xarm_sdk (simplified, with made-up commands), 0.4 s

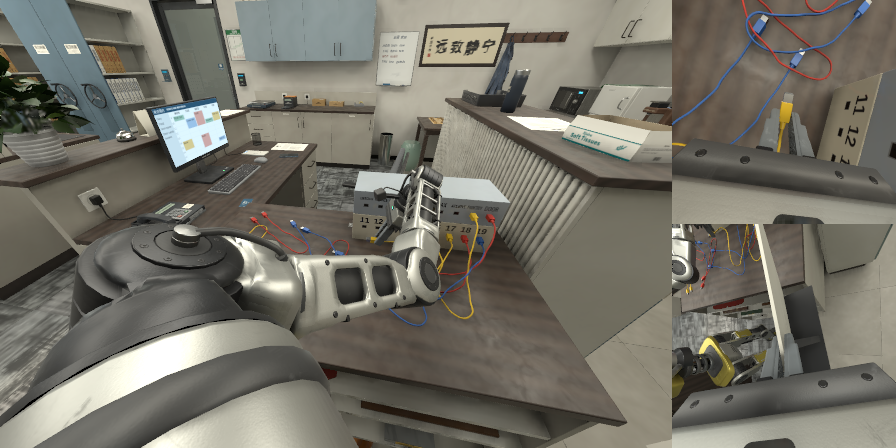R 452 -323 328, 4 58 -82, 77 -54 -35, 4. L 488 420 89, -32 29 -90, 67 74 0, 14. Base. Head 55 35. Camera 91 72 502, 47 67 -57, 82 -57 0
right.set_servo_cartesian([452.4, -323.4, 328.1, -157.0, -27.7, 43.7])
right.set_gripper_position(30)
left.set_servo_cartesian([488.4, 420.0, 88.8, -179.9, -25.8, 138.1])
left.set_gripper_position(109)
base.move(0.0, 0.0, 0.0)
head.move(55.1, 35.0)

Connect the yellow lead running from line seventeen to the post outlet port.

right.set_servo_cartesian([451.8, -323.1, 330.2, -156.6, -27.7, 43.5])
right.set_gripper_position(0)
left.set_servo_cartesian([521.9, 407.3, 108.9, -179.8, -23.2, 106.5])
left.set_gripper_position(0)
base.move(0.1, 0.1, 0.0)
